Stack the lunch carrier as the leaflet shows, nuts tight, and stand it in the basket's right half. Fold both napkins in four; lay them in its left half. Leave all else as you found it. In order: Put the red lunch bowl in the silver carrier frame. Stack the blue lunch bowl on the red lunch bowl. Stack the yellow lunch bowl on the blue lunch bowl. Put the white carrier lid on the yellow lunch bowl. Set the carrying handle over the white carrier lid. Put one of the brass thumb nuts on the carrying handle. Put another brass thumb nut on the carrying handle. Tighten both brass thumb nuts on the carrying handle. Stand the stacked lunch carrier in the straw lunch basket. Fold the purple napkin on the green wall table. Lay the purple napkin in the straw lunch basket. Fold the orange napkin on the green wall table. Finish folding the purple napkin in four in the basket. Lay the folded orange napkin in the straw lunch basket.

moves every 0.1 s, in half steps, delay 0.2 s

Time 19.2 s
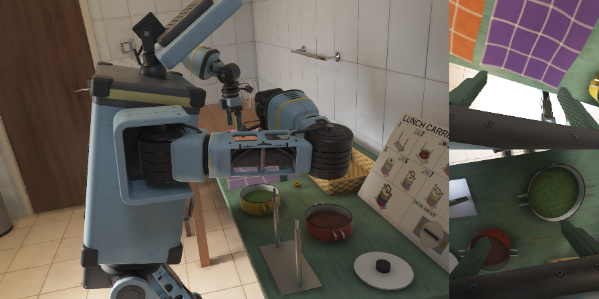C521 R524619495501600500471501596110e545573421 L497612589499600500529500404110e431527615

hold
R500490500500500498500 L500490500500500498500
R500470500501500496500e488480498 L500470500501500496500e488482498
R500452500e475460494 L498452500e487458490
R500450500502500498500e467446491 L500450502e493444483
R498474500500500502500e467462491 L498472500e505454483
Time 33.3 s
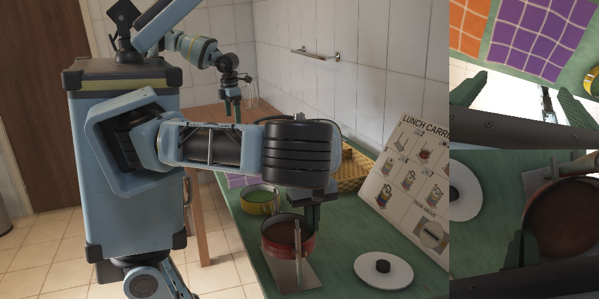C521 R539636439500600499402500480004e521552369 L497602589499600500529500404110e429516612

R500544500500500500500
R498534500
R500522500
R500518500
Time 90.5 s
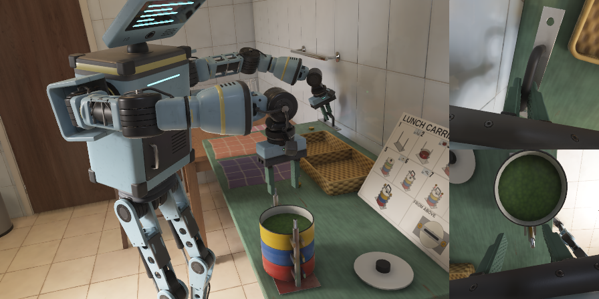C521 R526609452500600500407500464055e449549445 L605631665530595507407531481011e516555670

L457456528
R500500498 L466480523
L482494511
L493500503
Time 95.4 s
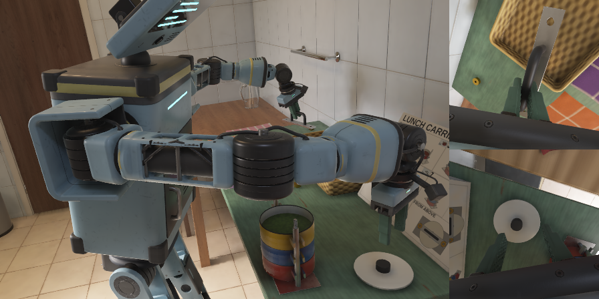C521 R577629416500600500424500435055e510561381 L566621636526595517419531450011e477556614

R504552527500502500500
R502534516
R501518506
hold
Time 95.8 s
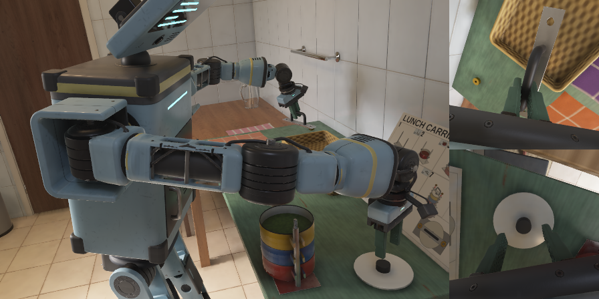C521 R578641422500600500424500435055e511567389 L566621636526595517419531450011e477556614

hold
hold
R497518506
R495538509
R495544509500498500500
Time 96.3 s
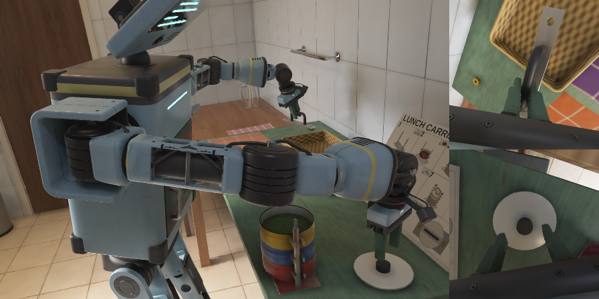C521 R578642423500600500424500435055e511568389 L566621636526595517419531450011e477556614

R497538504
R498536502
R500530500
R500518500
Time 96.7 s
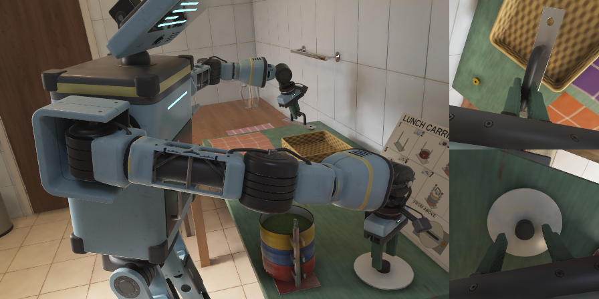C521 R577651424500600500424500434055e511573392 L566621636526595517419531450011e477556614

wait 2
R500500500500500500460
R500500498500500500460
R500500500500500500460
hold
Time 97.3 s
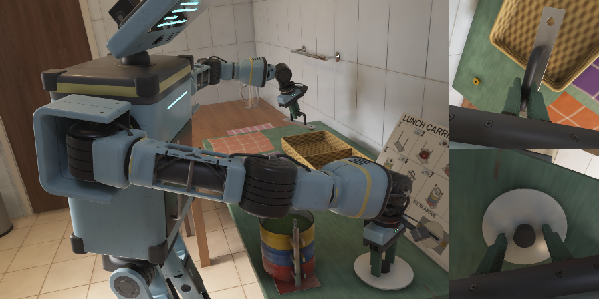C521 R577654424500600500424500434055e511575393 L566621636526595517419531450011e477556614

hold
R500500500500500500460
hold
hold
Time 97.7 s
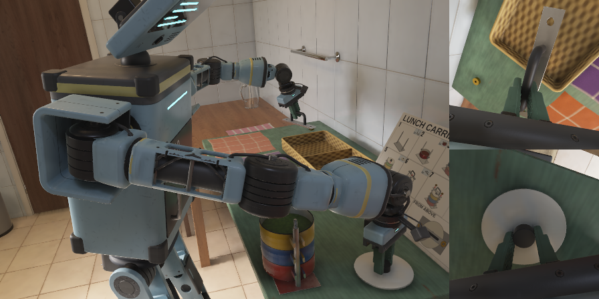C521 R577654424500600500424500435031e511575393 L566621636526595517419531450011e477556614

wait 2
R500480500
R500460500
R500440498e501458478
R498428502
R498412502500502500500
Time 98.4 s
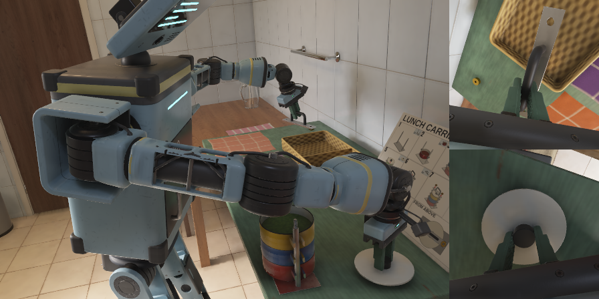C521 R577648424500600500424500435031e511570390 L566621636526595517419531450011e477556614

R493406503
R478408511
R460416522e491448468
R443432532500502502500e487452466
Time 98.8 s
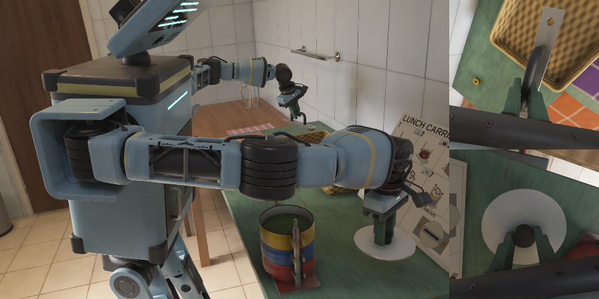C521 R576629425501600500424500435031e511559384 L566621636526595517419531450011e477556614

R429446538e486462470
R423454543500502502500e486468474
R423452543e487468480
R425458541e490472486
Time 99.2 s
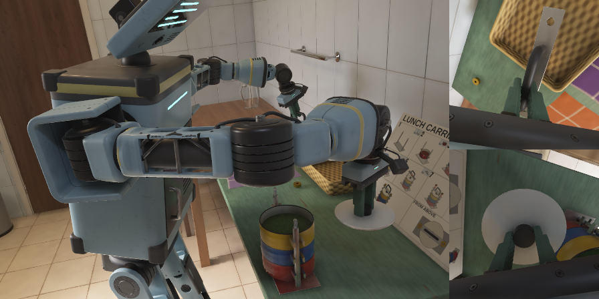C521 R563615432500600500423500436031e508550377 L566621636526595517419531450011e477556614

R433462538e493476491
R451472529500502500500e497482495
R467482517e498488500
R484488510
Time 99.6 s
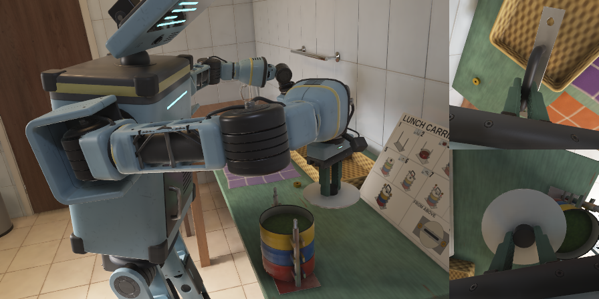C521 R548606440501600500423500437031e506545375 L566621636526595517419531450011e477556614

R495496503
hold
hold
R479502495
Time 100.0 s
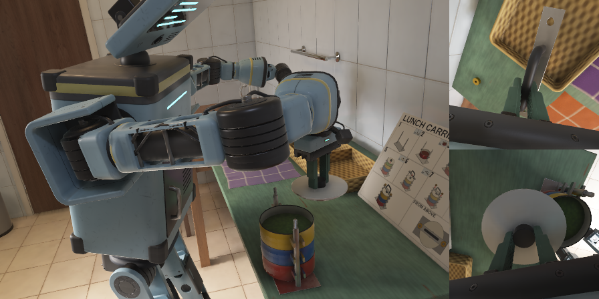C521 R544604442500600500422500437031e506544375 L566621636526595517419531450011e477555614

R455504489
R442506483500500502500
R436506482
R434508484
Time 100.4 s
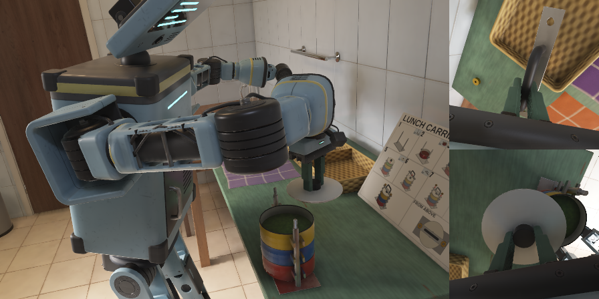C521 R538605440501600500422501437031e503544370 L566621636526595517419531450011e477555614

R440512485e481498469
R461528490e491506482
R484542496e501518494
R498548498e504524501
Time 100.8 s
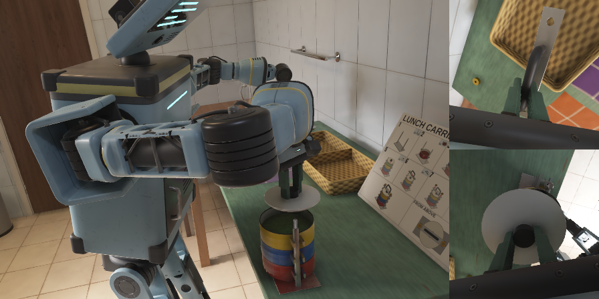C521 R525607437500600500422500437031e500545364 L566621636526595517419531450011e477556614

R502546500
R502538500
R500530500
R500516500
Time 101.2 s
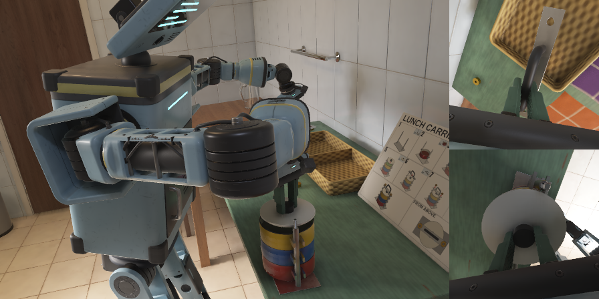C521 R524617437499600500422500437031e501550364 L566621636526595517419531450011e477556614

hold
hold
R502500500
hold
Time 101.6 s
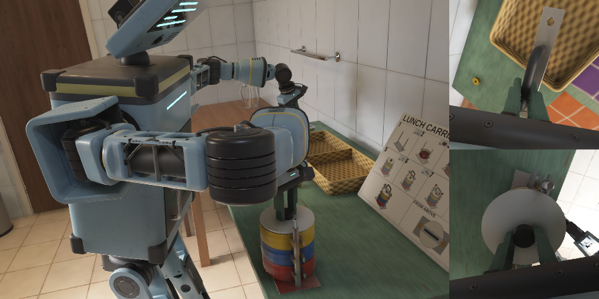C521 R524620437499600500422500437031e501551364 L566621636526595517419531450011e477556614

hold
hold
R500500500
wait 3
R500500500500500500515
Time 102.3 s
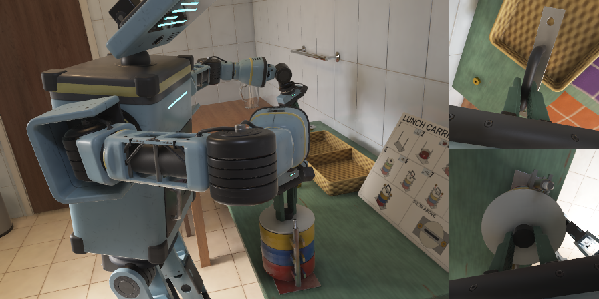C521 R524620437499600500422500437031e501551364 L566621636526595517419531450011e477556614

hold
hold
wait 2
R502490500 L502496486
R502472500 L505490466500502500500
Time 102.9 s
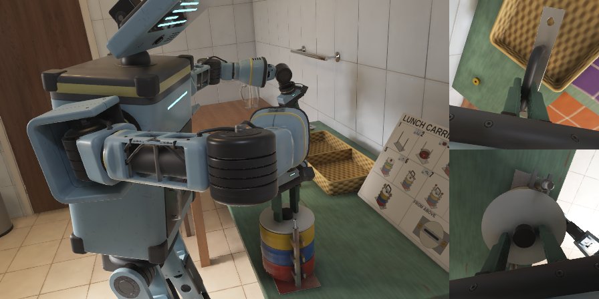C521 R524620437499600500422500437046e501551364 L566621636526595517419531450011e477556614

R501450496 L509480441500504500500
R495432491500496500500 L513472417500506500500
R480440471500492500500 L515468403500506500500
R460464443500488500500 L516468397498506500500
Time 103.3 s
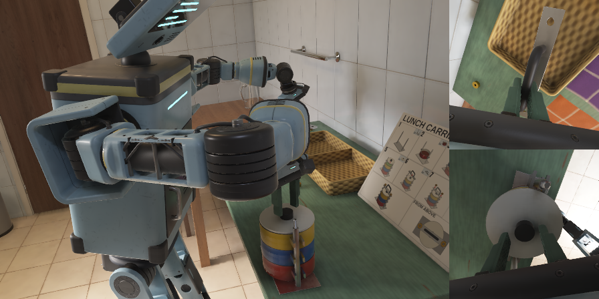C521 R524612436500600500422500437046e499546363 L567618627526595517418531452011e477555614

R451480426500484500500e440490432 L516468395498508500500
R447484421500484500500e430490430 L516466395500508500500
R449486425500486500500 L510470396500506500500
R454484432498486500500 L504472397500506500500e531478484
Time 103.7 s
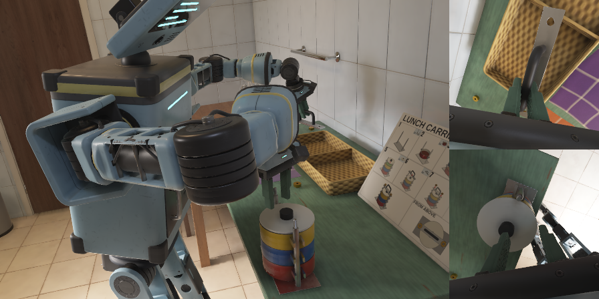C521 R515604423500600500429500430046e487543349 L571611604528595515416531456011e482553612

R462488444498488502500 L494476396500508502500e529474484
R474492462500492502500 L488478395498508502500
R483498477 L478488395498506502500
R495498491500498500500 L473486397500506500500
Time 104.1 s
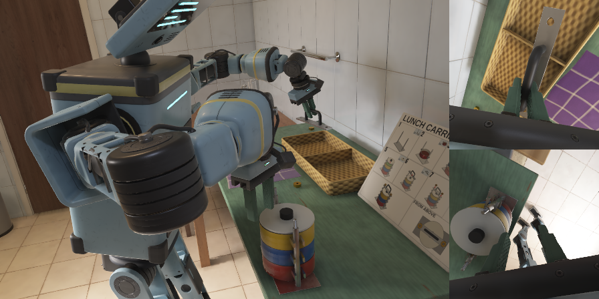C521 R506601410500600500436500423046e473544339 L571605581528595514414531460011e489548609

L469486398500506500500
L467488398500508500500
L465490398500508500500e539474470
R500500500 L465490398498506502500
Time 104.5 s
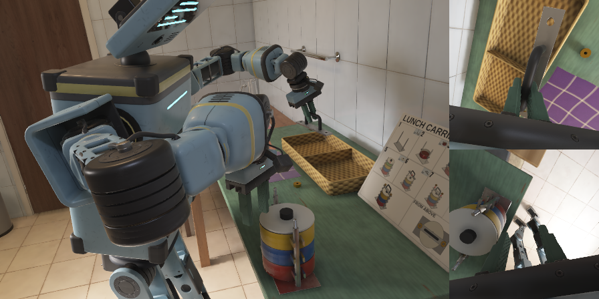C521 R505601408500600500437500422046e472544338 L566603559529595512412531464011e496545604

L467488398498506502500
L467488398500506500500
L467488398500506500500e551470443
L466488396500508500500e552466435
